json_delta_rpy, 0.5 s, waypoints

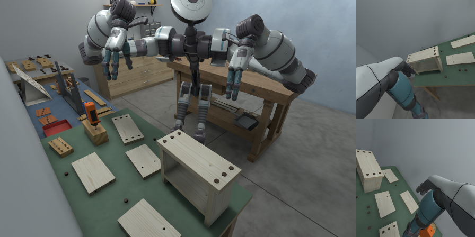R 687 -175 403, 0 -1 -100, 100 0 0, 119, tips 21 -14 152, 30 130 154, 6 130 155. L 604 295 340, 0 0 -100, -100 6 0, 119, tips 22 12 152, 30 -128 154, 6 -129 154. Base. Camera 1363 277 646, -81 -24 -53, -28 96 0

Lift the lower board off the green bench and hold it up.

{"right": {"position": {"x": 2.5, "y": -94.0, "z": 59.6}, "rotation": {"roll": 0.4, "pitch": -0.1, "yaw": 0.0}, "thumb": {"thumb_x": -0.1, "thumb_y": 0.0, "thumb_z": 0.0}, "middle": {"middle_x": -0.1, "middle_y": 0.0, "middle_z": 0.0}}, "left": {"position": {"x": 76.7, "y": -125.5, "z": -51.8}, "rotation": {"roll": 0.0, "pitch": -0.3, "yaw": -6.1}, "thumb": {"thumb_x": 0.0, "thumb_y": -0.4, "thumb_z": -0.2}, "index": {"index_x": 0.0, "index_y": 0.3, "index_z": 0.0}, "middle": {"middle_x": 0.0, "middle_y": -0.3, "middle_z": 0.0}}, "base": {"forward": 0.1, "left": 0.1, "turn_left": 0.0}}
